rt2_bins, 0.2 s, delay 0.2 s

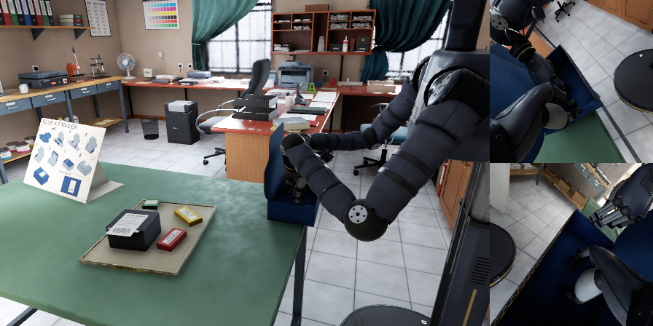R 458 -50 837, 1 1 -100, -3 100 1, 43, tips 15 21 124, 23 78 125, 6 80 126, -10 41 65, -21 39 59. L 435 93 908, 0 21 -98, -4 98 21, 0, tips 16 -46 123, 25 -48 123, 8 -49 124, -10 -42 57, -22 -41 52. Base. Camera 258 1043 1425, 33 -87 -37, -94 -35 -1

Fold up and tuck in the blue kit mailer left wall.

0 128 128 137 128 128 128 123 128 127 128 128 128 128 128 128 128 128 128 128 128 128 129 128 128 137 128 128 128 255 128 128 128 128 129 128 128 128 128 128 128 128 128 128 128 128 128 128
